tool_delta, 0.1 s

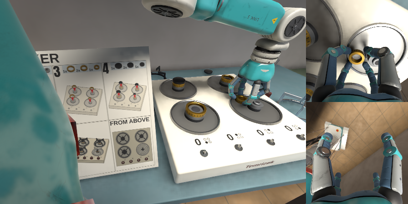R 407 -6 -234, 0 100 1, 15 1 -99, 126, tips 0 -73 123, 72 0 123, 0 72 123, -72 0 123. L 303 261 364, 0 100 0, 97 0 -25, 42, tips 0 29 123, 26 0 122, 0 -26 123, -28 0 123. Base. Head 52 38. Camera 341, 0 61 79, 100 0 0

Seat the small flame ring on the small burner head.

R500499500 L500499501500500501496t500496500i498500501m500503500r504500500 B500500500 E499500
